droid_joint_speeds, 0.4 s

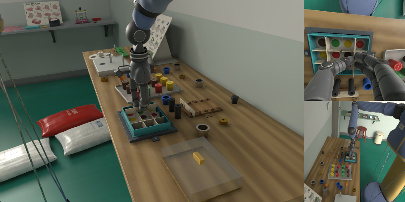R joints 78 55 -114 125 -60 -24 81, 513 -268 53, 3 9 -100, 30 95 9, 0, tips 0 -11 176, 15 9 178, -15 10 177. Torso joints 881. Camera 92 -931 460, 52 73 -45, 80 -59 -4

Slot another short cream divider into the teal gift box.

[0.00, 0.00, 0.00, 0.00, 0.00, 0.00, 0.00, 0.97, 0.000, -0.025, 0.008, 0.000, 0.024, 0.005, 0.000, 0.020, 0.005, 0.000]
